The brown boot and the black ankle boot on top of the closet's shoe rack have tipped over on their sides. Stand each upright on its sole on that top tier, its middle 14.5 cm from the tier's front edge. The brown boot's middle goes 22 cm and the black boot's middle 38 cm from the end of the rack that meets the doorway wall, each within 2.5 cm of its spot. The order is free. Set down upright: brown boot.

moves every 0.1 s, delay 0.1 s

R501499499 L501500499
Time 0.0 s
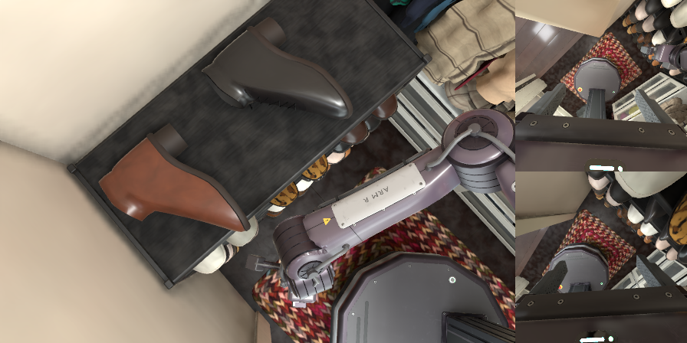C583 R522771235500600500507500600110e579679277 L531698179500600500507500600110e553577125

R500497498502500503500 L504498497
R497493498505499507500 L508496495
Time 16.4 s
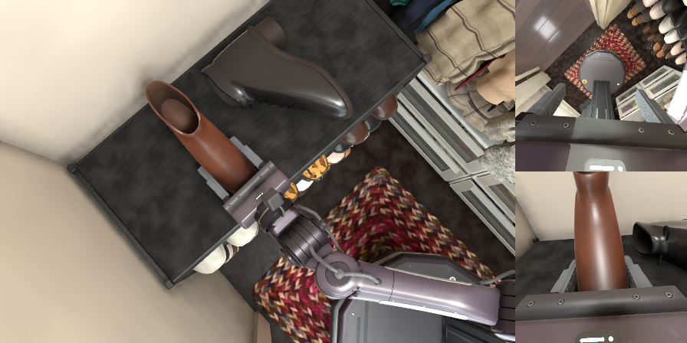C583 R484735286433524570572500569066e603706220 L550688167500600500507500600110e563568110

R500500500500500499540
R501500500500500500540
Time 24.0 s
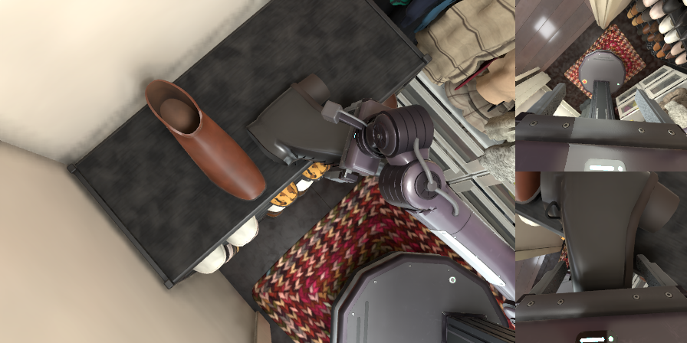C583 R538738290473596508530500595110e610707223 L550688167500600500507500600110e563569110

R507472497506499501500
R505474497511498503500
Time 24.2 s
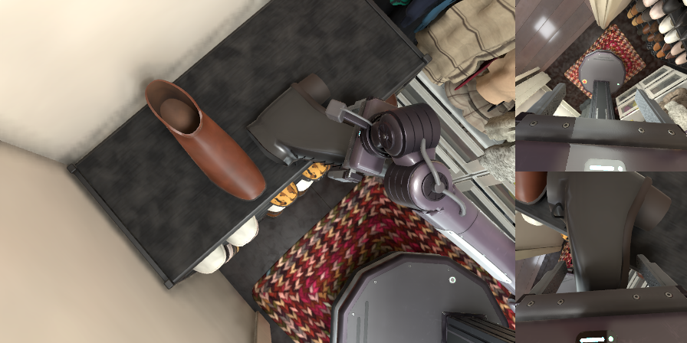C583 R540733290473596509529499596110e613707226 L550688167500600500507500600110e563568110

R501485496517496505500
R498496495521495506500
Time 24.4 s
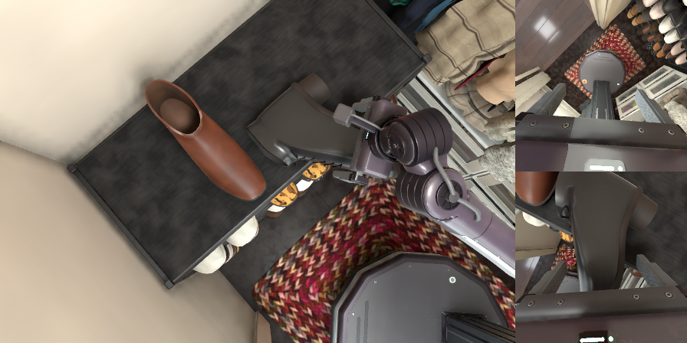C583 R541727290471594517528491596110e619707228 L551688168500600500507500600110e563568110

R498501493523495507500
R500503492523494507500e540487489
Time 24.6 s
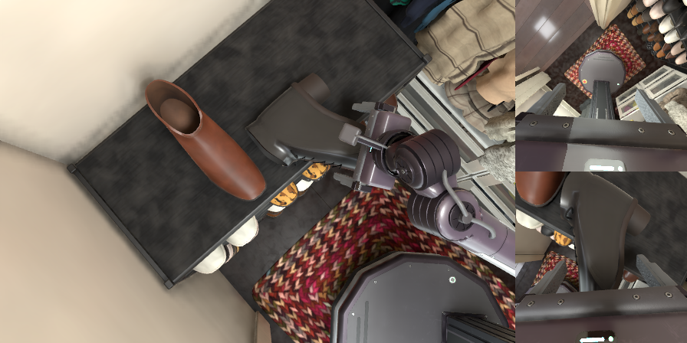C583 R540726289466589530525477594110e627705225 L551688167500600500507500600110e563569110

R502504492523494505500e539486498
R503505491524494504500e533486504
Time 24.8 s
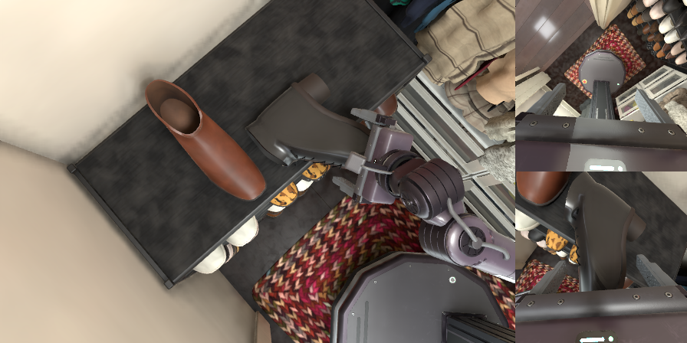C583 R540727287461581544522462590110e636703223 L550688167500600500507500600110e563569110

R505506490524495503500
R506507490524496501500
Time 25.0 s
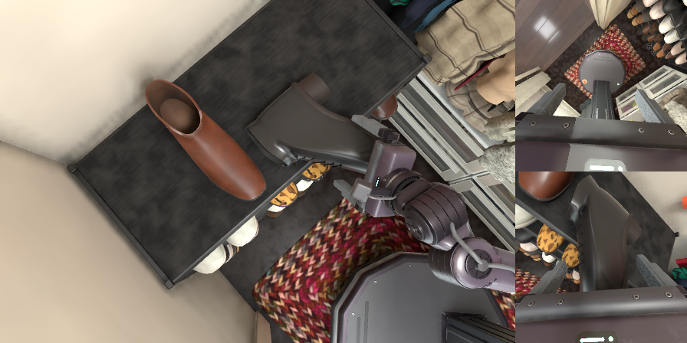C583 R540728285456570556520447582110e644699224 L551688167500600500507500600110e563569110

R507507490525496499500
R508506490525497497500
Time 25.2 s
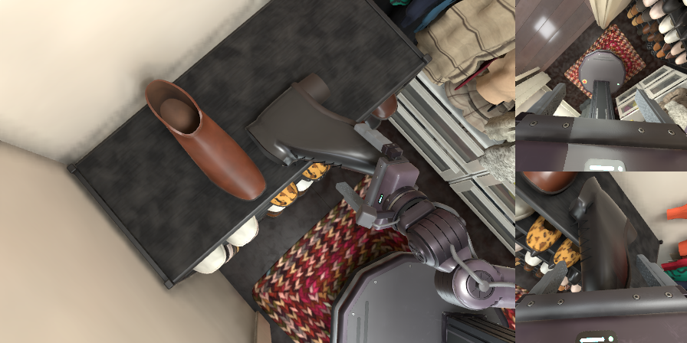C583 R542730283454559566518433572110e649697223 L551688167500600500507500600110e563569110

R508506491524498496500
R508505491524499495500
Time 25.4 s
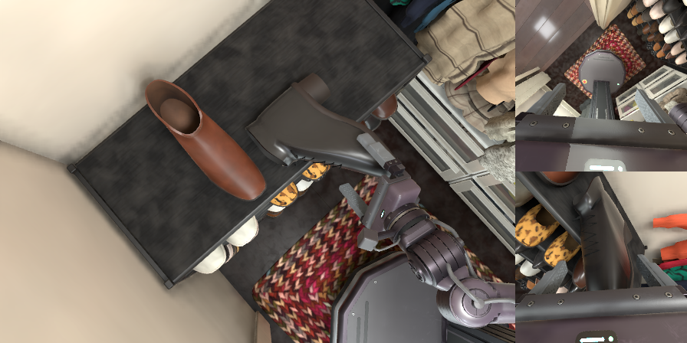C583 R543732281453547575514420558110e650696222 L550688167500600500507500600110e563569110

R508504492524500493500
R508503493522500492500
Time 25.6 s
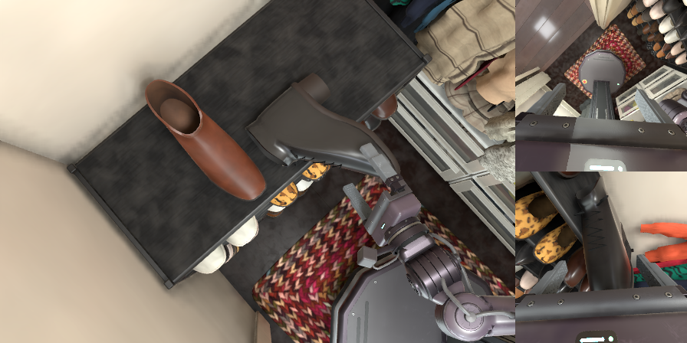C583 R545733279454534582510410543110e650696221 L550688167500600500507500600110e563569110

R506501495519500493500
R505500497515500494500
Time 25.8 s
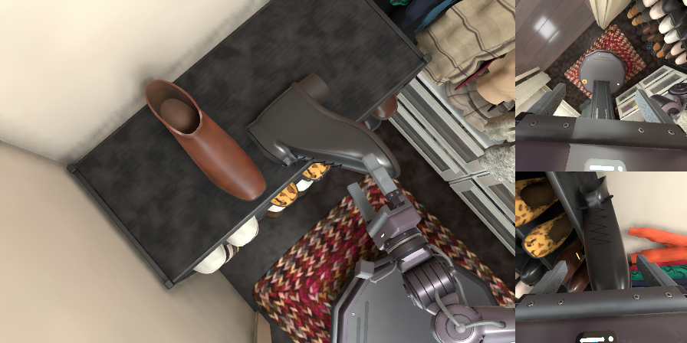C583 R546734278456525586506405530110e648697220 L550688167500600500507500600110e563569110

R504499498512499495500e495501492
R503500499508499496500e498499488
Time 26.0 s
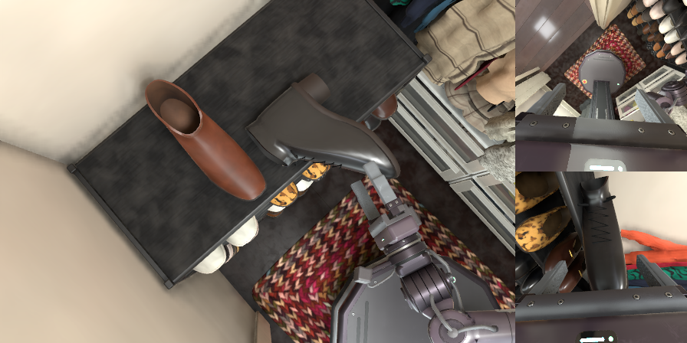C583 R547734277457514589499401515110e646698220 L550688167500600500507500600110e563569110

R502500499504500498500
hold
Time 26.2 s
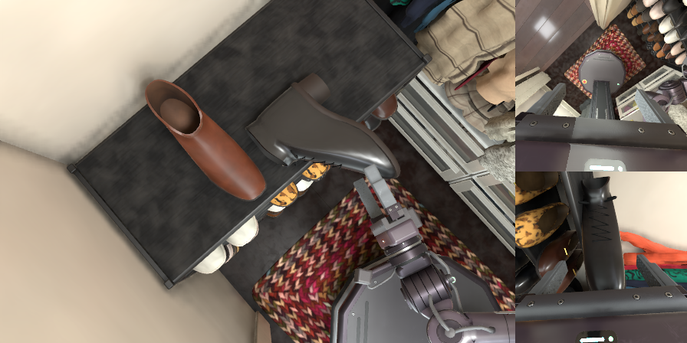C583 R548734276456509590496400508110e646698217 L550688167500600500507500600110e563568110

hold
hold
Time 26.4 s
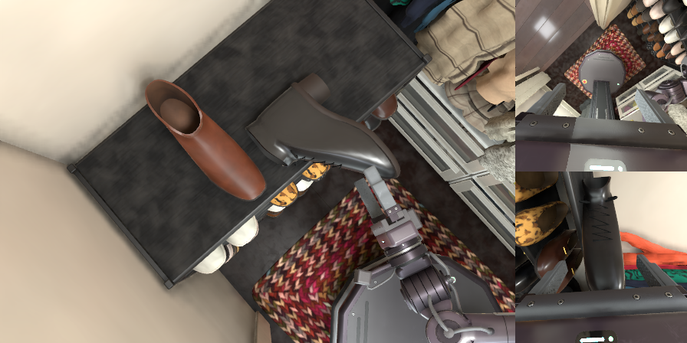C583 R548734276457508590495400507110e645698217 L550688167500600500507500600110e563569110

R496500512499501501500
R492500524
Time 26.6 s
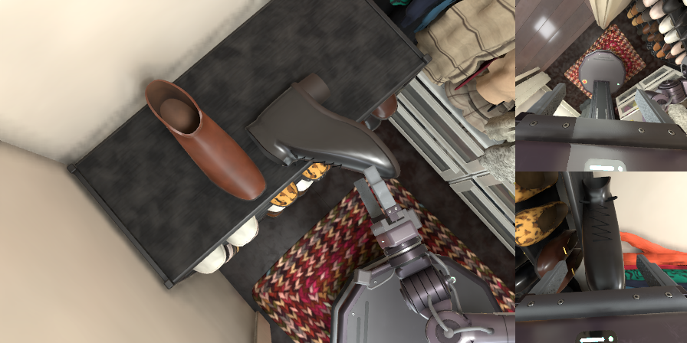C583 R548734276457508590495400507110e645698217 L550688167500600500507500600110e563569110

R489501528 L501500500
R489502526
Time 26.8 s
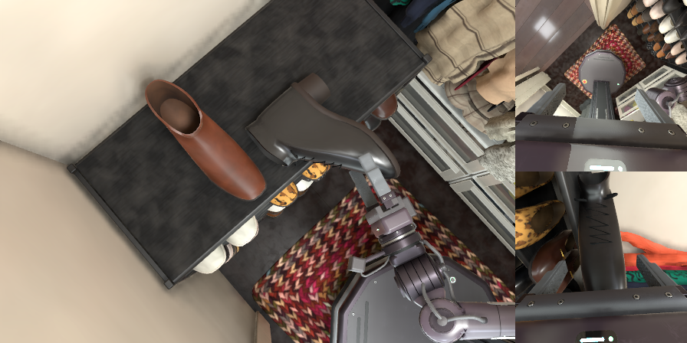C583 R545734283458508590496400507110e643699219 L550688167500600500507500600110e563569110

R491502520
R495501514
